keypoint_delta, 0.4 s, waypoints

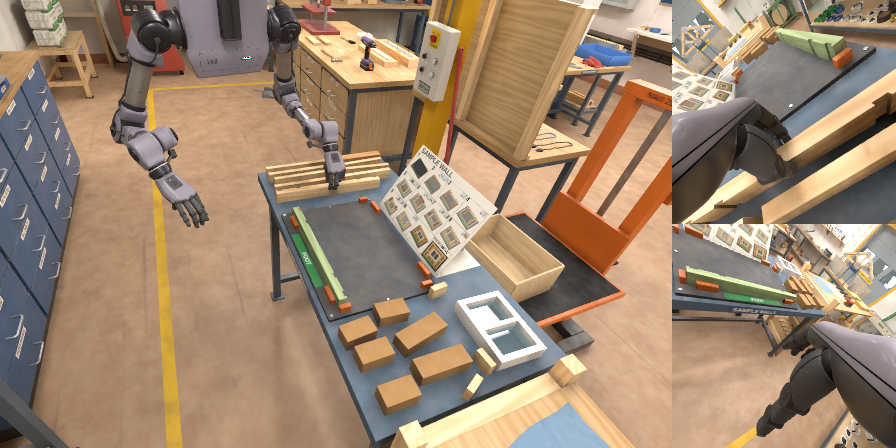R -399 736 902, 0 100 0, 89 0 -45, 96, tips 15 -12 123, 26 105 124, 5 106 125, -16 106 122, -40 102 103. L 41 861 1299, 0 100 0, -35 0 93, 23, tips 15 -27 125, 22 -65 126, 5 -65 126, -11 -40 66, -27 -38 59. Base. Camera 894, 5 64 77, 100 -8 0

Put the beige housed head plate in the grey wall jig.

R500501500t500500500i500500500m500500500r500500500l500500500 L500492500506500483494500517t502476491i499511496m500511495r500500496l500500497 B500500500
